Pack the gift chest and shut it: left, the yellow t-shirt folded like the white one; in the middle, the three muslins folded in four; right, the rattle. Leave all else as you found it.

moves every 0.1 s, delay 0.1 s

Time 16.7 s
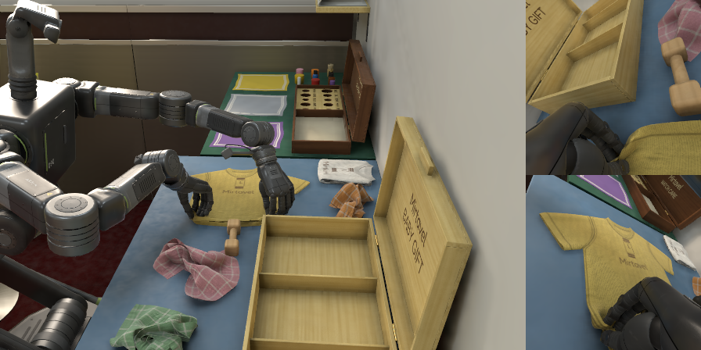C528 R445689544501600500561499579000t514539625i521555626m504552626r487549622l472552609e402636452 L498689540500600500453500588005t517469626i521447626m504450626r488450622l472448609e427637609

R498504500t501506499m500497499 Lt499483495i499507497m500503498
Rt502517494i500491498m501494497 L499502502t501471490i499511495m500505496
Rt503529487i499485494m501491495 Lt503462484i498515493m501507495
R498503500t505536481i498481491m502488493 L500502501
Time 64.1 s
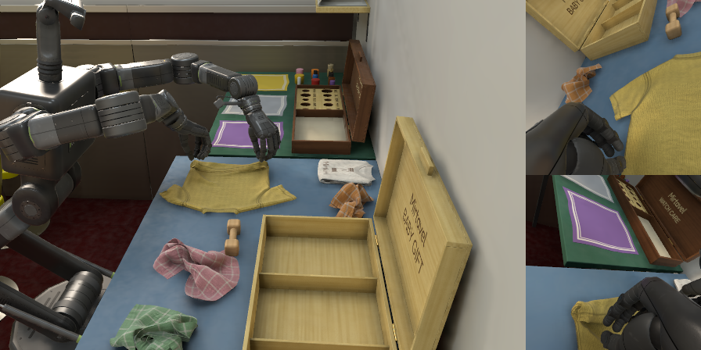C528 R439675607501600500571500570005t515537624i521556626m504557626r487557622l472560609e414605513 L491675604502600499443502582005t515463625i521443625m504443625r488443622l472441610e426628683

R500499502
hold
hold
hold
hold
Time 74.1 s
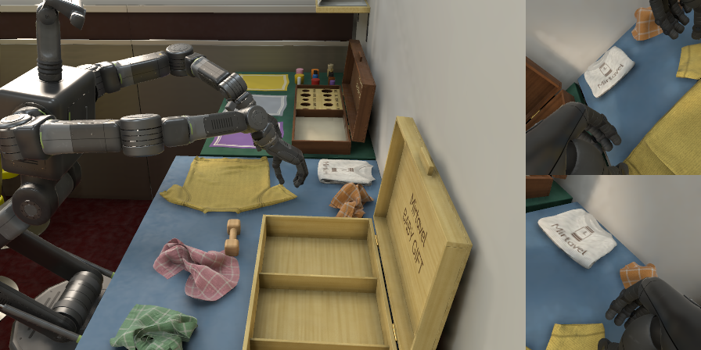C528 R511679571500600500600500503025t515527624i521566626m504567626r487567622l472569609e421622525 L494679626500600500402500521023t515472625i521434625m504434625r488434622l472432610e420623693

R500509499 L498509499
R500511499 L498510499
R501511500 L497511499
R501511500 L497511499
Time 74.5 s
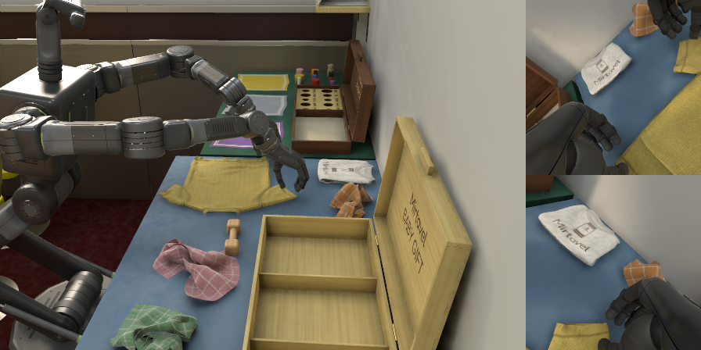C528 R512683571500600500600500503025t515527624i521566626m504567626r487567622l472569609e421625526 L494683626500600500402500521023t515472625i521434625m504434625r488434622l472432610e420625693

R501509500500500500500 L498509500
R500508500 L498508499
R500505500 L498505499
R499503499 L498503499
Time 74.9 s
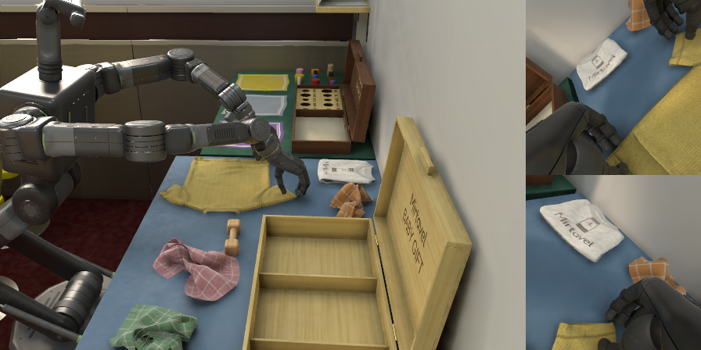C528 R513688571500600500600500503025t515527624i521566626m504567626r487567622l472569609e422628528 L493688626500600500402500521023t515472625i521434625m504434625r488434622l472432610e421628693

hold
hold
R499499499
Lt500501499
hold
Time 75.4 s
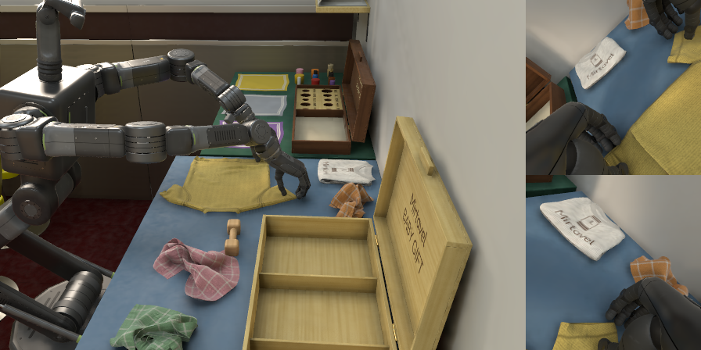C528 R513688571500600500600500503025t515527624i521566626m504567626r487567622l472569609e422628528 L493689626500600500402500521023t515472625i521434625m504434625r488434622l472432610e421628693

R498500499 L499500499
R498502499 L499501499
R499503499 L499501500
R499504499 L499502500t501499500i500502500m500501500r500505500l500504500
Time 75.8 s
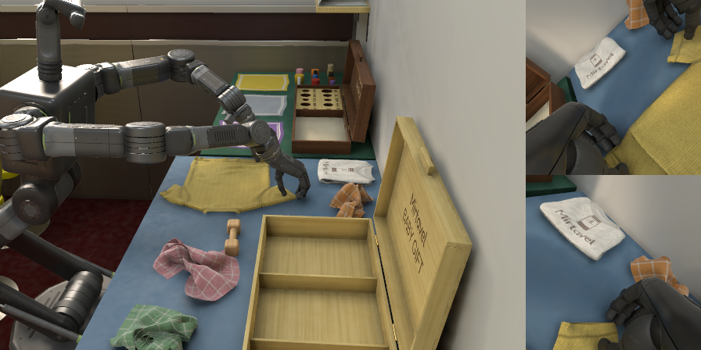C528 R513689571500600500600500503024t515527624i521566626m504567625r487567622l472569609e422628528 L493689626500600500402500521023t515472624i521434625m504434625r488434622l472432610e421628693

Lt501494499i500504499m500502499r500506500l500506500
Lt501489498i500506498m500503499
Lm500503499
Lt500496499i500502500r500502500
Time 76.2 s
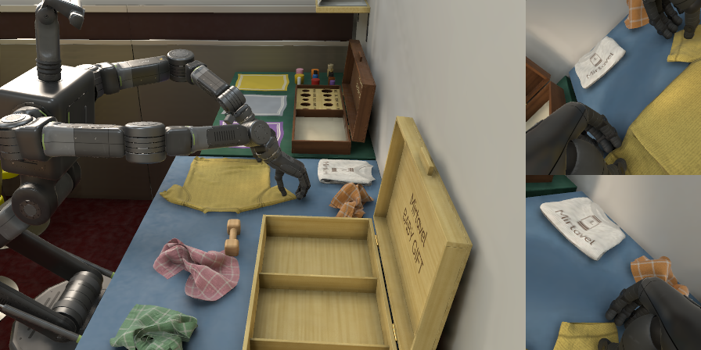C528 R513689571500600500600500503024t515527624i521566626m504567625r487567622l472569609e422629529 L493689626500600500402500521012t515465622i521439624m504437624r488439622l472438610e421628693

Rt500499501 L499500499t500502501i500500501m500501500l500501500
Rt500501501i500497500m500498500r500498500l500498500 Lr500502500l500502500
R497503499t500505500i500494500m500495500r500495500l500495500 L498501499t501493498i500505498m500503499
R495503499t500506500i500494500m500495500r500495500l500495500 L497502500t502482493i500511496m500507498r500502500l500502500
R495503499t500505500i500494500m500495500r500495500l500495500 L496502500t503478490i499513495m500508498
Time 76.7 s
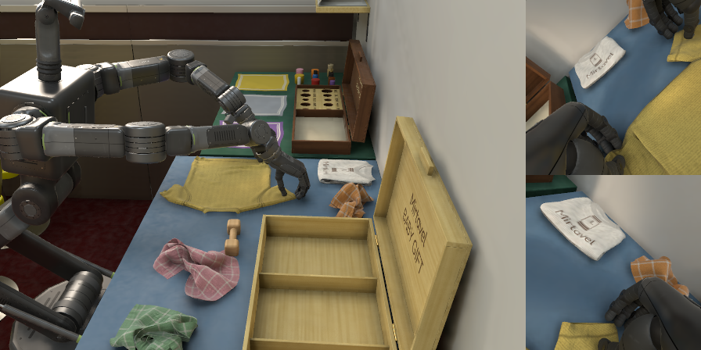C528 R512689571500600500600500503019t515529625i521562626m504563625r487564622l472566609e422628528 L493690626500600500402500521003t516460621i521443623m504440624r488442622l472440610e421629693

R495503499t500505500i500494500m500495500r500495500l500495500 L495501501t502481491i499512496r500502500l500502500
R495503499t500505500i500494500m500495500r500495500l500495500 L495502501i499513495m500505498r500502500
R495503499t500505500i500493500m500495500r500495500l501495500 L495502501t503481491i500515495m501505498r500502500l500502500
R495503498t501505500i500493499m500495500r500495500l501495500 L495503501m501505498r500502500l500502500
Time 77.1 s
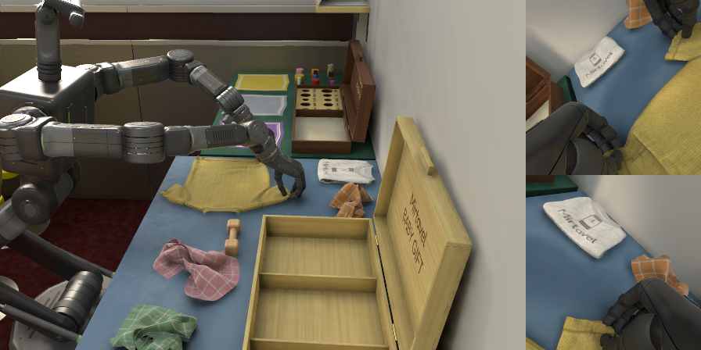C528 R511689571500600500600500503006t514535624i521555626m504557625r487558622l472560609e421628526 L492689626501600500402501521000t516456620i520442624m504444623r488444622l472442610e420629694

R495503498t501505500i500492498m500495500r500495500l500495500 L494503500t503481491m500506499r500502500
Rt500505500m500494500r500494500l500495500 Lt502480490i499517494m500506498r500502500l501502500
R497503499t500501500i500497499m500494500r500494500l500495500 L496504500501500502500m500506498
Rt500505498i499495498m500498499r500495500l500495500 L497504500t502479490m501506498r500502500l500502500
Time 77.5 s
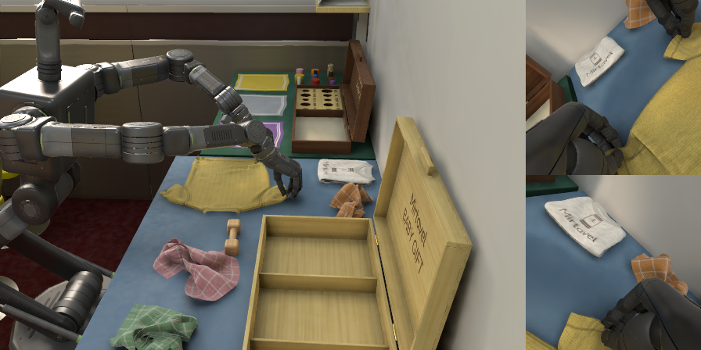C528 R510689571500600500600500503000t515538625i522552626m504552626r487552622l472554609e421627525 L491689626501600500402501521000t516456621i521442625m504445624r488446622l472444610e420629695

Rt502518493i498488495m501496497 Li498518493
Rt504529487i498481492m501493495 Ll500502500
Rt505535483i498478490m501491495 Lt503478489i499519493m500507497r500501500
Lt503478489r500501500
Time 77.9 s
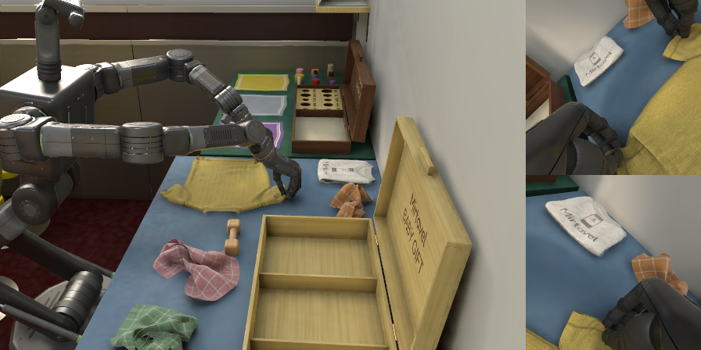C528 R510689571500600500600500503000t514539624i520552626m504550625r487547622l472549609e421627525 L490689626500600500402500521000t516456621i520442625m505446624r488448622l472446610e420629694

Ri499478490 Lm500507497
Lt503477488i499519492r500501500l500501500
Lm500507497r500501500
Li498519492
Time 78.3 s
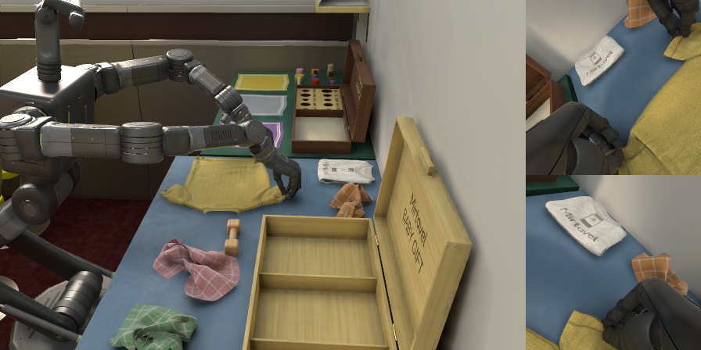C528 R509689571500600500600500503000t514541624i522552626m504551625r487547622l472549609e421627525 L490689627500600500402500520000t518456622i523443626m504448624r488450622l472448610e420629695

Lm501506497
Lt501476488i496519492r500501500l500501500
hold
hold
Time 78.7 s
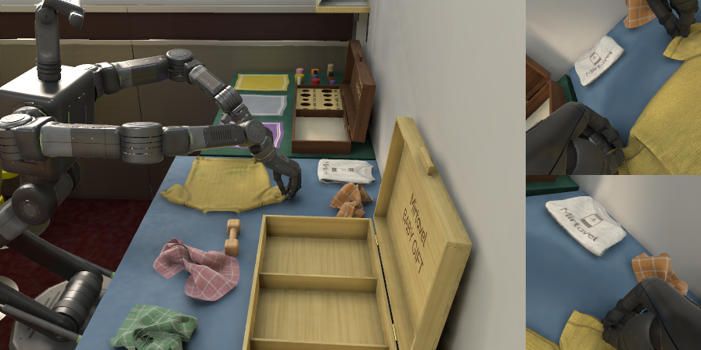C528 R509689571500600500600500503000t515541624i522552626m504551625r487547622l472549609e421627525 L490689626500600500402500521000t517456622i521443626m504448624r488450622l472448610e420628695

Li499520492
hold
hold
R499499499 L498504501m500506497
R498496500 L498503500
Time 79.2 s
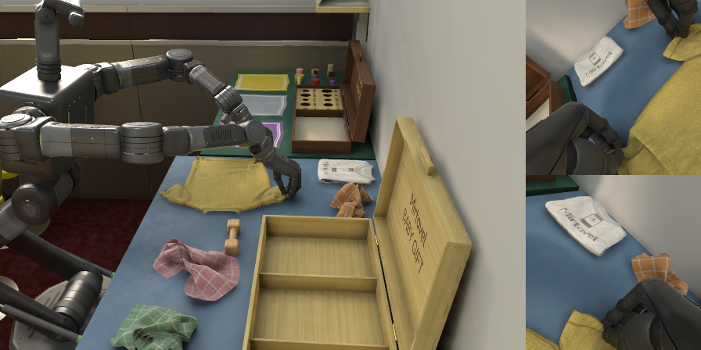C528 R509689571500600500600500503000t515541624i522552626m504551625r487547622l472549609e421627525 L490689626500600500402500521000t517456622i521442626m504448624r488451622l472449610e420628694

R496490500 L498501500
R495484500 L497499501
R492480499 L496497501i499521491
R490479500 L495494500
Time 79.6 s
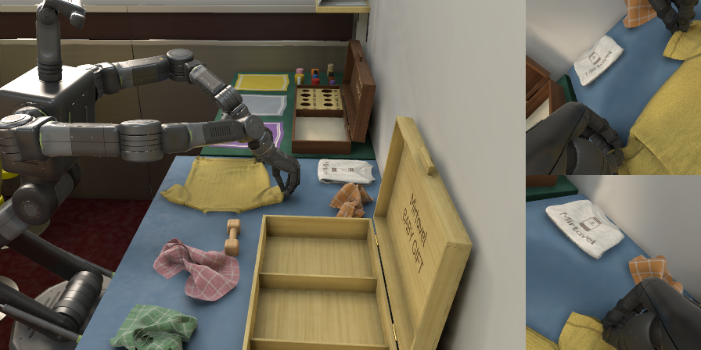C528 R508684571500600500600500503000t515541624i522552626m504551625r487547622l472549609e420624522 L490689627499600500402499521000t516456622i520442626m504448624r488451622l472449610e419628695

R488479500 L496492499
R487481500 L496492500
R486483500500500499500 L496493500500499498500
R484484500500500498500 L495493499500499497500
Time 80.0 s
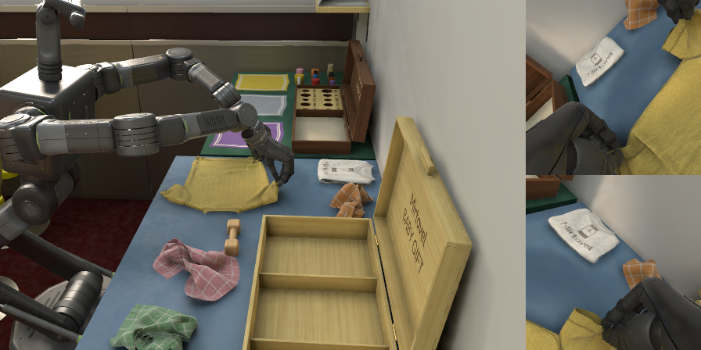C528 R503676571501600500600499503000t515541624i522552626m504551625r487547622l472549609e419618518 L488686627500600500402500520000t516455622i518442626m504448624r488451622l472449610e419627696

R482486500500500497500 L494494499500500496500
R481486500500500496500 L494494499500501496500
R481489501500500496500 L494495500500500496500
R483491501500500497500 L495496500500500496500
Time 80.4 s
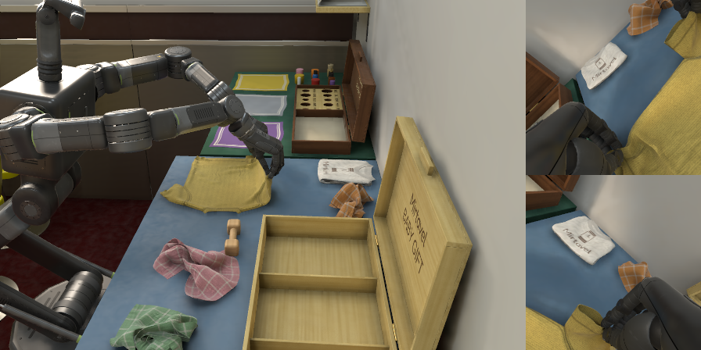C528 R496670572507600500600493503000t515541624i522552626m504551625r487547622l472549609e415613511 L487684627506600500402506520000t516455622i518442626m504448624r488451622l472449610e417627698

R486494500500500498500 L496497500500500497500
R490495500500500498500 L497498499500500498500
hold
R498499499
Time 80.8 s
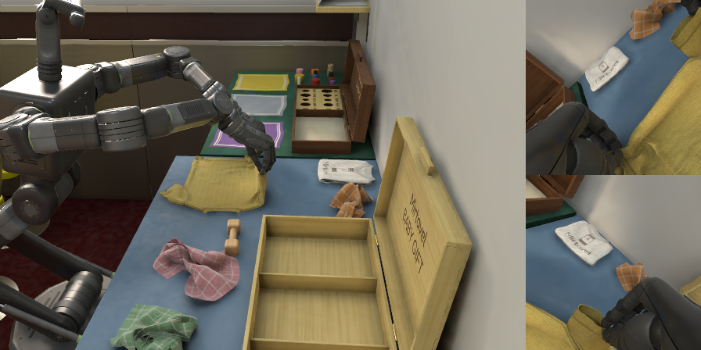C528 R492669572509600500599491503000t515541624i522552626m504551625r487547622l472549609e414612509 L486683627509600500402509520000t516455622i518442626m504448624r488451622l472449610e416627699

hold
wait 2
R496498500500500499500 L498498500
R492496500 L497497500499500499500
R487494500499500498500 L495496500499500498500
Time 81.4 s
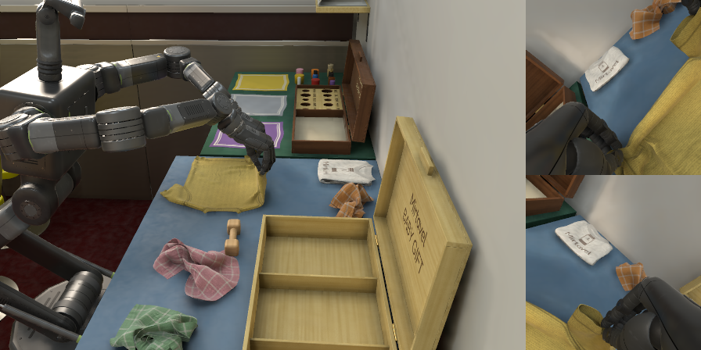C528 R491668572510599500599490503000t515541624i522552626m504551625r487547622l472549609e414611508 L486683627509600500402509520000t516455622i518442626m504448624r488451622l472449610e416627700

R484493500499500498500 L494496500500500497500
R480494500500500497500 L493495499500501497500
R478495500500500497500 L492495499499501496500
R476496501499499496500 L492495500499500496500
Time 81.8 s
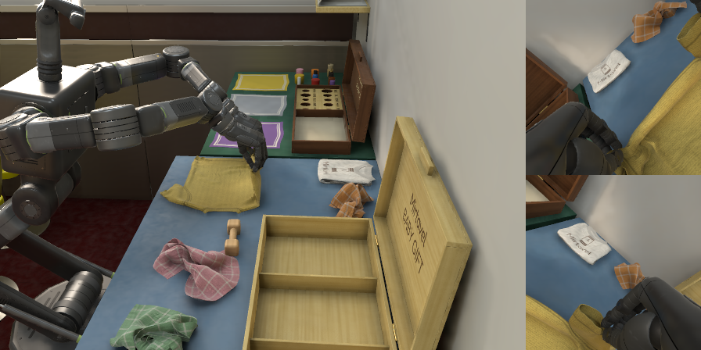C528 R484666572514599499599486503000t515541624i522552626m504551625r487547622l472549609e411609504 L483682627513599499403513521000t516455622i518442626m504448624r488451622l472449610e414627702

R477497501499500496500 L492496500499500496500
R477498501500500496500 L493497499500500496500
R478500500500500496500 L493499499500500496500
R477503500500500496500 L493500500500500496500
